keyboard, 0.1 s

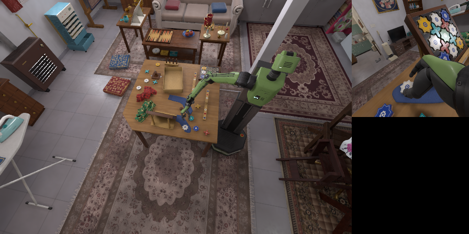R 73 1380 748, 26 64 -72, -94 0 -33, 24, tips 15 20 124, 15 74 126, 6 43 74, -10 40 66. Base. Camera 1482, -2 87 49, 100 3 0

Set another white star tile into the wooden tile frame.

> a3 f6 s2 i1 e2 z5 thumb 0 -6 0 index 0 4 0
